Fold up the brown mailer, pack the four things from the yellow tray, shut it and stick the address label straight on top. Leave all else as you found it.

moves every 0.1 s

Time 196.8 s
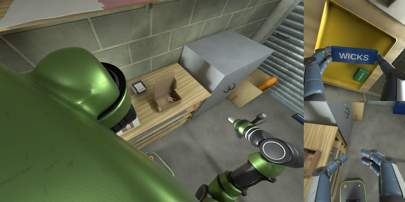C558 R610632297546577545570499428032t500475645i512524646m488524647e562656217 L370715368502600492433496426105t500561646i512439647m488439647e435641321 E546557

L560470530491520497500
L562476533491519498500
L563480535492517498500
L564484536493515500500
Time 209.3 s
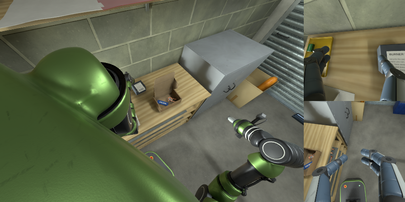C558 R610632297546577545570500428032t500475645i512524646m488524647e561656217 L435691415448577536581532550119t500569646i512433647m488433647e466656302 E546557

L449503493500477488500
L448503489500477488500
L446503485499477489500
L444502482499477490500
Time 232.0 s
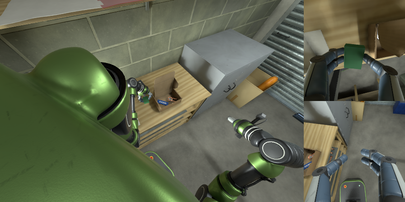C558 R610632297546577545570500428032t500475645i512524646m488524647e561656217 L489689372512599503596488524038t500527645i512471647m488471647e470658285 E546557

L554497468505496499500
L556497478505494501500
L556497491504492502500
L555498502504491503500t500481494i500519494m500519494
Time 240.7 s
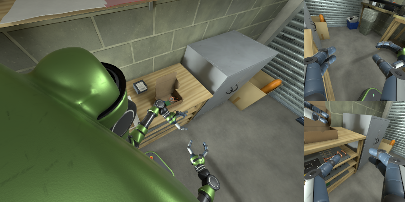C558 R584706288530517594594479474070t500456645i512543647m488543647e526654181 L562689322592539490492492401089t500554645i512448647m488448647e467658273 E546557

B513481539
B516477547
B518474554
B520471561
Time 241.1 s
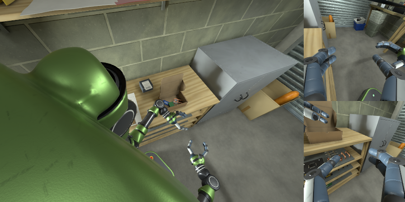C558 R583706288530517594594479474070t500456645i512543647m488543647e525654181 L562689323592539490492492401089t500554645i512448647m488448647e467658273 E546557

B522469566
B524466572
B526464576
B528462580
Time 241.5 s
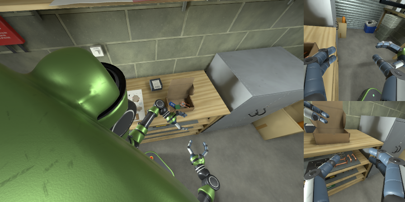C558 R583706288530517594594479474070t500456645i512543647m488543647e525654181 L562689323592539490492492401089t500554645i512448647m488448647e467658274 E546557

B529461583
B530460586
B530459587
B530459588
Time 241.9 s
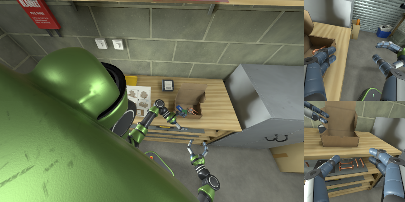C558 R583706288530517594594479474070t500456645i512543647m488543647e525654181 L562689323592539490492492401089t500554645i512448647m488448647e466658274 E546557

B530459588
B530460587
B530460585
B529461583
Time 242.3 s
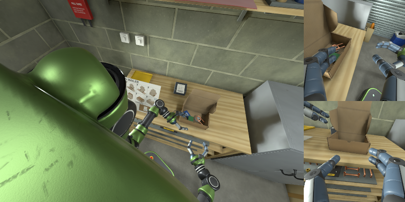C558 R583706288530517594594479474070t500456645i512543647m488543647e525654182 L562689323592539490492492401089t500554645i512448647m488448647e466658274 E546557

B527463579
B525465575
B524467570
B522469565
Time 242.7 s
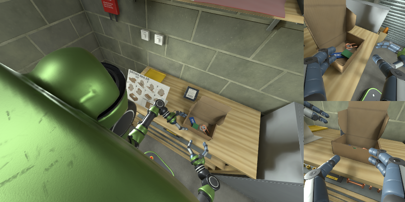C558 R583706288530517594594480474070t500456645i512543647m488543647e524654181 L562689323592539490492492401089t500554645i512448647m488448647e466658274 E546557

B520472559
R499500500 B517475553
B515478545
B512482538
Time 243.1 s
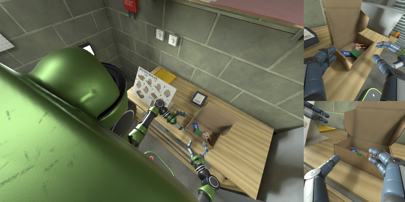C558 R583706288530517594594480474070t500456645i512543647m488543647e524654181 L561689323592539490492492401089t500554645i512448647m488448647e466658273 E546557

B510486530
B507490522
B504493513
hold
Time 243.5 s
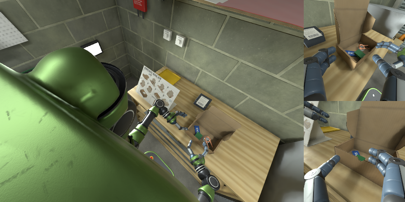C558 R583706288530517594594480474070t500456645i512543647m488543647e524654181 L561689323592539490492492401089t500554645i512448647m488448647e466658273 E546557

hold
hold
hold
hold
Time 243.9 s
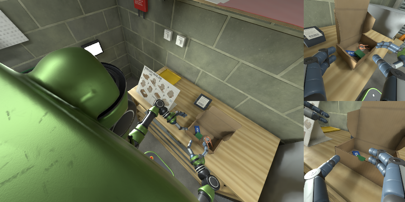C558 R583706288530517594594479474070t500456645i512543647m488543647e525654181 L562689323592539490492492401089t500554645i512448647m488448647e467658273 E546557

hold
E497500
E481500
E451499
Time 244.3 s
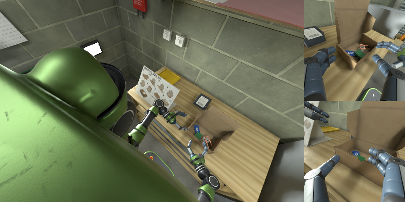C558 R582706289528517594595479475070t500456645i512543647m488543647e525654182 L560689324592539491494492400089t500554645i512448647m488448647e466658273 E545557

E416499
E385498
E365498
E360498
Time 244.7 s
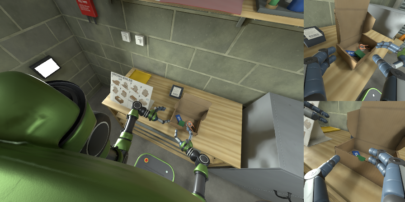C557 R553706317489517598597479515070t500456645i512543647m488543647e543654195 L519689340588539528534492406089t500554645i512448647m488448647e452658256 E522557

E370499
E396499
E432500
hold
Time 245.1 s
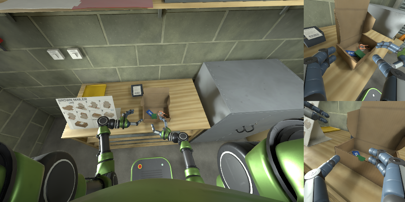C557 R507706332445517582579479558070t500456645i512543647m488543647e555654219 L467689336565539566573492432089t500554645i512448647m488448647e446658231 E494557

hold
hold
hold
hold
hold
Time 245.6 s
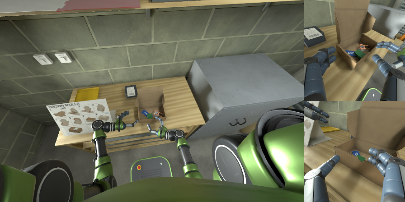C557 R502706332441517579576479562070t500456645i512543647m488543647e555654222 L462689335561539569576492436089t500554645i512448647m488448647e447658228 E491557

R499500507 L504501509
R497501515500499500500 L508503519
R495505521 L511505528
R494509521 L511505531
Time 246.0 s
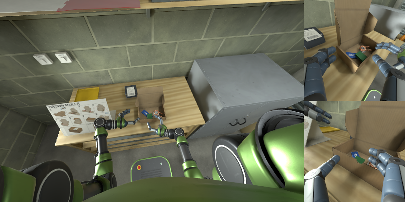C557 R501707336440517578576479562070t500456645i512543647m488543647e555655226 L464690341561539569576492436089t500554645i512448647m488448647e445659232 E491557

R495512515 L508505533
R497514508 L506504533501500500500
R499514502 L506503533
R500512500 L509502530
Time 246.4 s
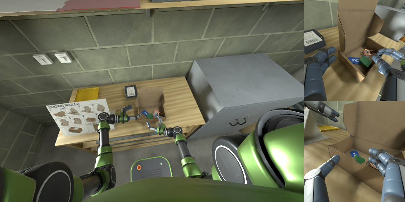C557 R500711339440517578576480562070t500456645i512543647m488543647e555656231 L466692351562538569576492436089t500554645i512448647m488448647e442658240 E491557

R500508499 L516502524
R501506499 L524502516
L531501506501496502500
R501503498 L536500499502493503500
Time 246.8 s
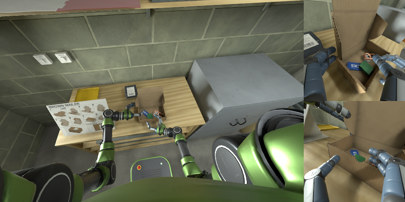C557 R500713339440517578575479562070t500456645i512543647m488544647e555657232 L474692356560538570577493437089t500554645i512448647m488448647e442658245 E491557

L539499498502490502500
L540498501501489500500
L539497509500489499500
L536496516499489498500
